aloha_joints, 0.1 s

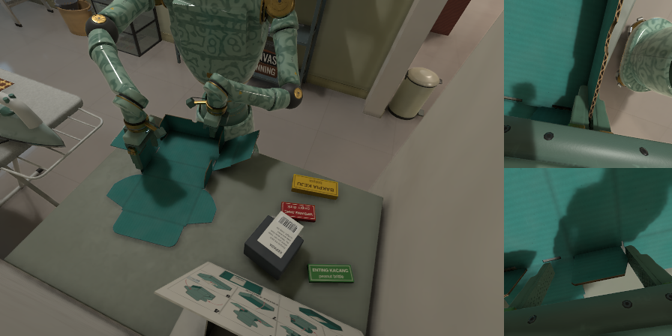R joints 97 10 -103 58 117 -87 -16, 628 -83 822, 6 0 -100, 100 0 6, 101. L joints 55 23 -49 106 108 -137 21, 465 95 815, -3 -14 -99, -100 1 3, 2. Torso joints 249. Base. Camera 1139 346 1532, -61 -8 -79, -22 97 6
[0.954, 0.403, -0.862, 1.843, 1.879, -2.387, 0.366, 0.02, 1.700, 0.180, -1.798, 1.006, 2.037, -1.527, -0.282, 0.92, 0.249, 0.000, 0.000, 0.000]

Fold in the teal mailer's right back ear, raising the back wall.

[0.949, 0.402, -0.860, 1.838, 1.873, -2.383, 0.367, 0.00, 1.740, 0.229, -1.803, 1.129, 2.054, -1.550, -0.203, 0.91, 0.249, 0.000, 0.000, 0.000]
